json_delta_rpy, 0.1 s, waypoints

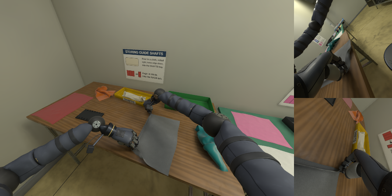R 707 -21 872, 9 -18 -98, 61 78 -9, 0, tips 8 46 122, 20 47 123, 3 56 127, -13 52 121, -28 55 109. L 430 80 872, 10 -31 -95, 25 93 -28, 0, tips 15 -46 122, 22 -58 126, 4 -56 126, -13 -55 122, -28 -56 110. Base. Head 0 34. Camera 139 0 1386, 83 0 -56, 0 -100 0

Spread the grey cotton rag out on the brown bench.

{"right": {"position": {"x": 0.0, "y": -0.6, "z": -0.1}, "grip": 0.13, "thumb": {"thumb_x": 8.0, "thumb_y": -14.0, "thumb_z": 3.0}, "index": {"index_x": 2.0, "index_y": 14.0, "index_z": 2.0}, "middle": {"middle_x": 1.0, "middle_y": 4.0, "middle_z": -2.0}, "ring": {"ring_x": 0.3, "ring_y": 7.2, "ring_z": 0.3}, "little": {"little_x": 0.0, "little_y": 6.0, "little_z": 0.0}}, "left": {"position": {"x": -0.7, "y": -0.7, "z": 0.3}, "grip": 0.12, "thumb": {"thumb_x": 0.0, "thumb_y": 14.0, "thumb_z": 3.0}, "index": {"index_x": -1.2, "index_y": -0.2, "index_z": -0.9}, "middle": {"middle_x": 0.1, "middle_y": -3.4, "middle_z": -0.4}, "ring": {"ring_x": 0.0, "ring_y": -5.0, "ring_z": 0.0}, "little": {"little_x": 0.0, "little_y": -5.0, "little_z": 0.0}}, "base": {"forward": -0.6, "left": 0.0, "turn_left": 0.0}, "head": {"pan": 0.0, "tilt": 0.1}}
